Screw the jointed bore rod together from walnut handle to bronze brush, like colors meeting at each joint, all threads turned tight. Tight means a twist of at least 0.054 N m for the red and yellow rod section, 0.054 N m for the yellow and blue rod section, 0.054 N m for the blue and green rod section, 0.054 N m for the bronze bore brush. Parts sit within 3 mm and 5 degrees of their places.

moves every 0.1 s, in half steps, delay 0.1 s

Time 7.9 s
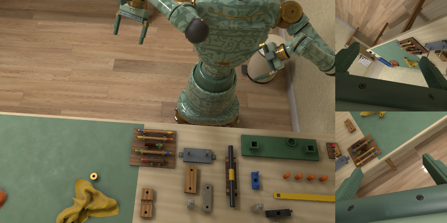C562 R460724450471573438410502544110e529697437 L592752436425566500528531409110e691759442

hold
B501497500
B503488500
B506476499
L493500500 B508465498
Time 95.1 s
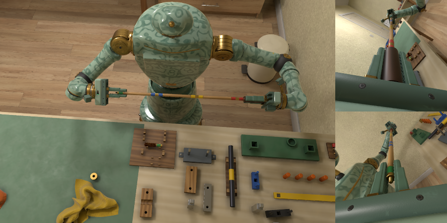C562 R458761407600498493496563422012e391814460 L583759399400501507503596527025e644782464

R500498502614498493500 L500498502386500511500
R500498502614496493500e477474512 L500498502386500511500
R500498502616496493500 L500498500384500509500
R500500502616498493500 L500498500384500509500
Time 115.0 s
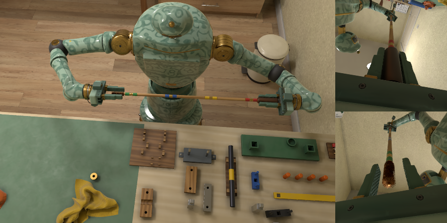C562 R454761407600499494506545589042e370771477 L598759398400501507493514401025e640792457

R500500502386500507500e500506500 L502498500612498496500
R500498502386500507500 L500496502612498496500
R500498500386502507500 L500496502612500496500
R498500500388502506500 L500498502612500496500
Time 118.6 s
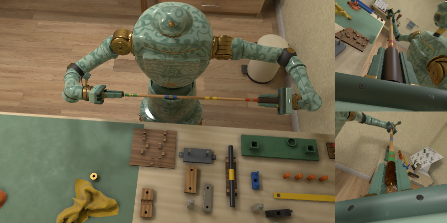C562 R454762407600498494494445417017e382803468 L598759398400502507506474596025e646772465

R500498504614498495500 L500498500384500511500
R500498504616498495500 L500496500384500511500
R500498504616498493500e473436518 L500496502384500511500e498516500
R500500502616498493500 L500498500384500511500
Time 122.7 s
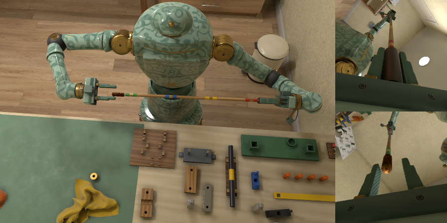C562 R444761408600499494506478597040e369763481 L598759398400502507495417444025e636798452

R490468503403494521500
R500466500403492523500
R504464502401488523500
R506462502401486523500
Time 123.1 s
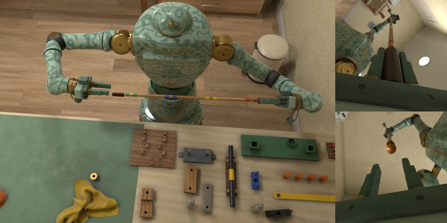C562 R441754408599510494500550587040e370763480 L598759398400502507495417444025e636798452

R506462500403482523500e505528454 L492498501
R508464499406478525500e508524443 L474500496
R516468497406476525492e513526433 L455504493
R529478492405472523500e520524420 L441504492
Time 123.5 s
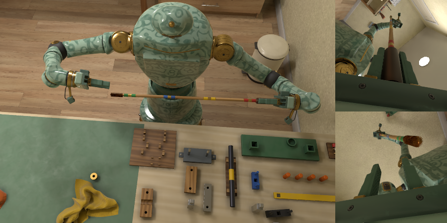C562 R442746408597525495477593529040e371769470 L595759398400502507495417444025e635800451

R545488485408466525500e526514414 L435504493
R560496477410464525500 L431506491
R570500475412460525500 L429506491
R572502475412458525500 L429504491
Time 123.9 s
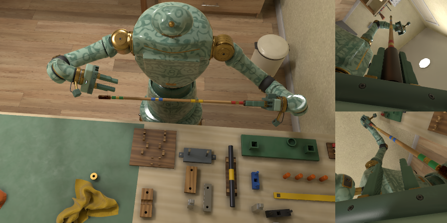C562 R452743404591540495462581456032e376772451 L581761396400502507495417444025e630806448

R570502475414454525500 L429504489
R570504475418452524500 L429504489
R568510477431456521500 L429506491
R567518483449466518500 L431506491
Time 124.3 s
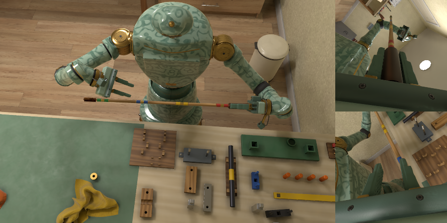C562 R468744398584555495476528407032e386768434 L565762393400502507495417444025e624810443

R561528489467478511500 L437504493
R558536494484490503500 L449502494
R550538496 L466502497e477514486
R542534499 L484500499e483512493
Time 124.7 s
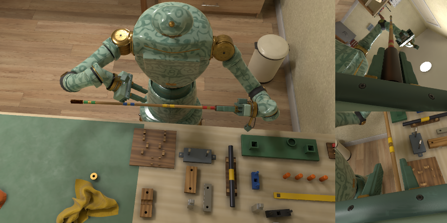C562 R482750395579561494493499400032e394767425 L552764392400502507495417444025e618813438

R528522502
R512508503
hold
hold
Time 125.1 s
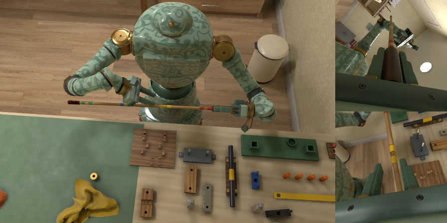C562 R488755395579561494493500400032e397770423 L550764391400501507495417444025e617814437

hold
R508522497500498500500
R514544493
R512546495
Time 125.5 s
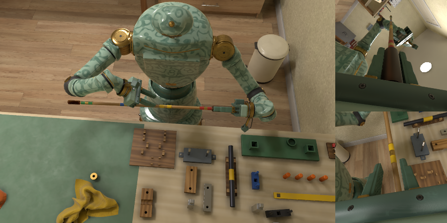C562 R489759394579561495494500400032e397771423 L550764391400502507495417444025e617814437

R510536499
R508526501
R506518502502500500500
R502508500
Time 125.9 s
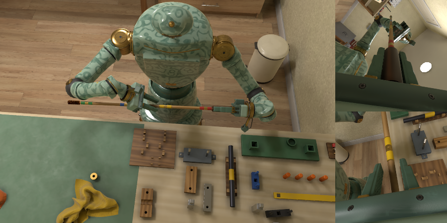C562 R491766394579561495494500400032e397776424 L550764391400502507495417444025e617814437

R500500500500500500468
hold
hold
hold
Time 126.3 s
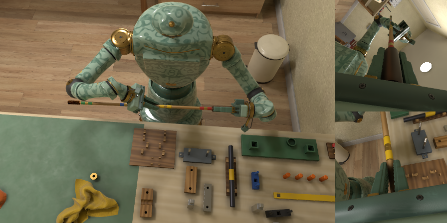C562 R491767394579561495494501400011e397777424 L550764391400501507495417444025e617814437

hold
hold
L500496502500500502525
R500500502
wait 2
R494498502 L514500501
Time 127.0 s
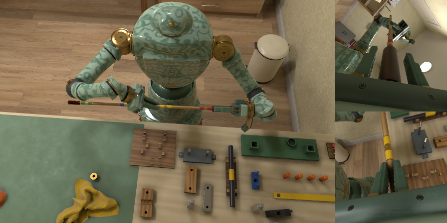C562 R491767394579561496494501400011e397777424 L550764391400501507495417444050e617814437

R482498503 L536500499
R470498502 L558498498
R460502497 L576498498
R449508488 L576496502506500496540
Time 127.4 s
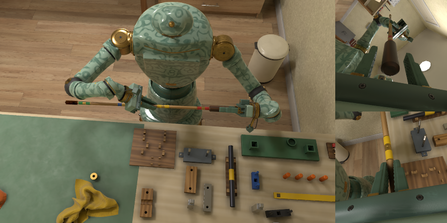C562 R488767394580560496494500400011e395777426 L557764391400500507496417444050e620813440

R440514476 L565492511515500487540
R433522465 L552488522526498478540
R429526459 L537482533536496469520e546444521
R427528457500502500500 L527480542541492463500e546436521
